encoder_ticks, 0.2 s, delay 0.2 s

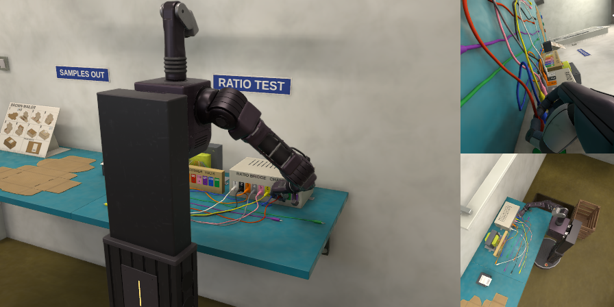R joints 35 34 -55 56 -56 42 49, 541 -140 38, 53 23 -82, -7 97 23, 0, tips 16 32 88, 16 44 90, 6 37 56, -8 34 50, -18 33 45. Torso joints 791. Base. Camera -935 -718 724, 84 46 -30, 48 -88 0
2452,2436,1417,2687,1406,2529,2606,0,16,32,88,16,44,90,6,37,56,-8,34,50,-18,33,45,791,0,0,2048

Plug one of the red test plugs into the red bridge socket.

2453,2441,1416,2696,1406,2523,2612,1,19,54,73,21,23,72,6,38,53,-8,35,47,-18,34,43,791,0,0,2048
